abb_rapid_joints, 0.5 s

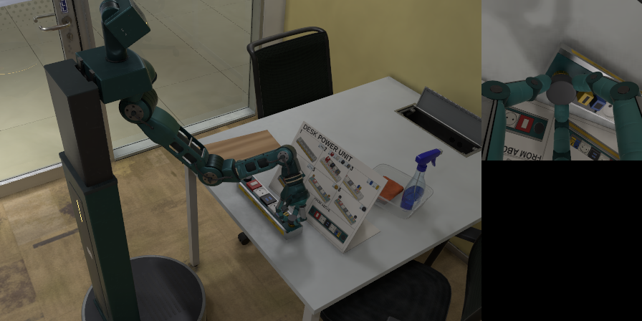R joints 40 37 81 -30 -90 -136, 445 -384 76, 0 0 -100, 3 100 0, 28, tips 0 -22 151, 19 11 151, -20 11 151. Torso joints 590. Base. Camera -441 -1307 1323, 45 64 -62, 83 -56 2
MoveAbsJ [40.5,37.4,80.8,-30.2,-90.3,-136.5], vmax, fine, tool0;
g_MoveTo 28.2;
Set_thumb [0.0,-22.5,151.3];
Set_index [19.1,11.0,151.2];
Set_middle [-19.6,11.3,151.1];
Set_torso [590.0];
Set_base [0.0,0.0,0.0];

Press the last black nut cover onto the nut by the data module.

MoveAbsJ [40.5,36.9,80.3,-30.2,-89.4,-135.6], vmax, fine, tool0;
g_MoveTo 13.3;
Set_thumb [0.0,-2.6,141.5];
Set_index [-3.9,-3.0,138.1];
Set_middle [3.4,-4.7,137.1];
Set_base [0.1,0.0,0.0];
